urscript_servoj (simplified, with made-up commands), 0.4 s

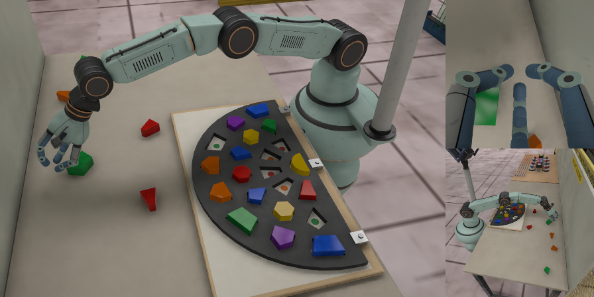R joints -12 62 36 -2 44 62, 812 173 55, 54 11 -84, 57 -77 27, 19, tips 0 -18 147, 15 8 147, -16 9 147. Torso joints 308. Base. Camera 583 918 742, -19 -70 -69, -97 24 2
servoj([-0.2121, 1.0804, 0.6252, -0.0346, 0.7632, 1.0835])
rq_move(220)
set_thumb([0.000, -0.018, 0.147])
set_index([0.015, 0.008, 0.147])
set_middle([-0.016, 0.009, 0.147])
set_torso([0.308])
set_base([0.000, 0.000, 0.0000])

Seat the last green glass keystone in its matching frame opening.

servoj([-0.1977, 1.1057, 0.6171, -0.0227, 0.7483, 1.0638])
rq_move(239)
set_thumb([0.000, -0.012, 0.145])
set_index([0.009, 0.006, 0.144])
set_middle([-0.009, 0.006, 0.144])
